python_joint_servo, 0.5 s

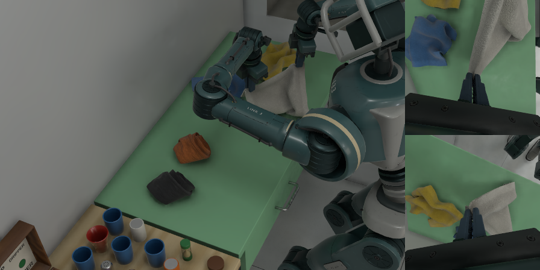R joints 79 57 -71 124 -100 99 18, 405 -222 921, 18 -3 -98, -72 68 -15, 4. L joints 99 12 -96 90 93 -78 -25, 466 -39 917, 12 -12 -98, -97 21 -15, 4. Torso joints 318. Base. Camera -479 1181 2174, 51 -52 -68, -77 -63 -8
right.servo_j([1.385, 0.989, -1.238, 2.172, -1.738, 1.730, 0.313])
right.gripper.move(0.004)
left.servo_j([1.726, 0.210, -1.671, 1.566, 1.629, -1.359, -0.436])
left.gripper.move(0.004)
torso.move(0.318)
base.move(0.000, 0.000, 0.000)

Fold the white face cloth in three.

right.servo_j([1.504, 0.906, -1.237, 2.217, -1.688, 1.797, 0.133])
right.gripper.move(0.000)
left.servo_j([1.831, 0.323, -1.647, 1.816, 1.607, -1.417, -0.197])
left.gripper.move(0.000)
